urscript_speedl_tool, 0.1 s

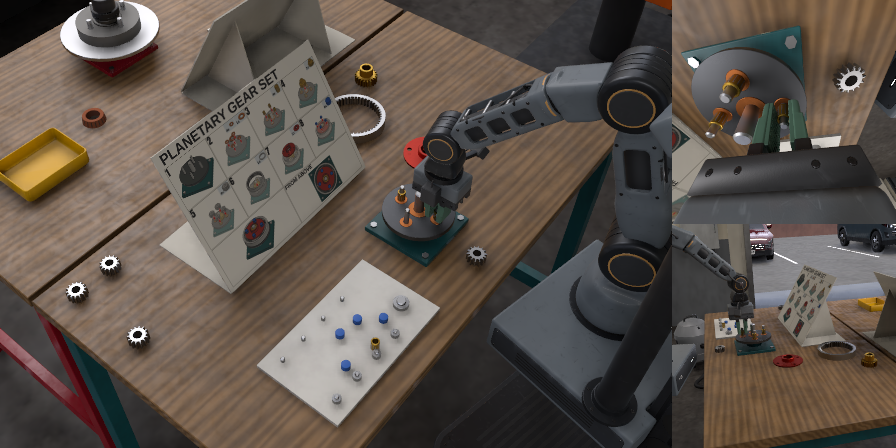R 198 1111 995, 1 100 0, 78 -1 -62, 15. Base. Camera 1189, 0 76 65, 100 0 0

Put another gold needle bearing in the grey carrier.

speedl(in_tool([0.000, 0.000, 0.000, 0.00, 0.00, 0.00]), a=5)
rq_move(175)
set_base([0.000, 0.000, 0.00])
